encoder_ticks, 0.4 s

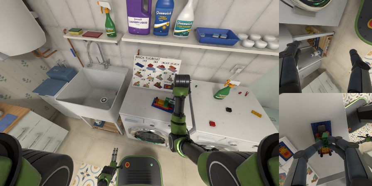R joints 1 18 120 -15 -106 -164, 531 -255 990, -9 3 -100, -89 44 10, 9, tips 0 -13 145, 12 13 145, -12 13 145. L joints -7 -34 73 -2 -34 8, 202 220 512, 72 0 -69, -69 0 -72, 126, tips 0 75 145, 12 -74 147, -12 -74 147. Torso joints 595. Base. Head 0 52. Camera 107 -1 1595, 62 0 -78, 0 -100 0
2062,2248,3417,1876,846,187,9,0,-13,145,12,13,145,-12,13,145,1969,1661,2884,2030,1667,2141,126,0,75,145,12,-74,147,-12,-74,147,595,0,0,2048,2049,2634

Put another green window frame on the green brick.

2003,2218,3399,1857,883,236,0,0,11,133,12,-8,135,-12,-8,135,1968,1661,2884,2030,1667,2142,126,0,75,145,12,-74,147,-12,-74,147,596,0,0,2048,2049,2634
